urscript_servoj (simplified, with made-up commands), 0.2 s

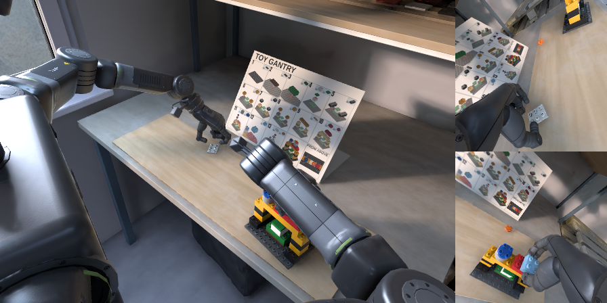R joints 77 23 -89 108 40 -85 83, 465 -13 142, 0 -1 -100, 100 6 0, 26, tips 15 24 124, 23 65 125, 6 65 125, -10 42 56, -22 42 50. L joints 71 62 -95 68 124 -41 -60, 515 404 33, 0 0 -100, -70 71 0, 26, tips 16 -19 107, 16 -76 107, 7 -44 74, -10 -40 66, -21 -39 60. Torso joints 352. Base. Camera 73 -343 705, 43 64 -63, 83 -56 0
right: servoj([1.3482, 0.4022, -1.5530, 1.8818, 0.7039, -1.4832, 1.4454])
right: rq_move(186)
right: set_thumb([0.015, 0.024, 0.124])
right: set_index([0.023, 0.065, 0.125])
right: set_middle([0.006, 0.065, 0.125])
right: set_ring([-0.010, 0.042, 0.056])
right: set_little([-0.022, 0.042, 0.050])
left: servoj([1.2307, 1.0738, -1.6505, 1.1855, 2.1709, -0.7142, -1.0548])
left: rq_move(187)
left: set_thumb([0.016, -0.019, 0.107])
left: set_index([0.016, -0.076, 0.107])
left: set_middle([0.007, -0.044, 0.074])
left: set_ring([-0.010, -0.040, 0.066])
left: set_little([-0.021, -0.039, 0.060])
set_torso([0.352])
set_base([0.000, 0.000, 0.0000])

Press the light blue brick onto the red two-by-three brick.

right: servoj([1.3467, 0.4020, -1.5540, 1.8766, 0.7078, -1.4816, 1.4409])
right: rq_move(225)
right: set_thumb([0.017, 0.049, 0.117])
right: set_index([0.022, 0.054, 0.121])
right: set_middle([0.005, 0.054, 0.121])
left: set_middle([0.007, -0.044, 0.075])
left: set_little([-0.021, -0.039, 0.059])
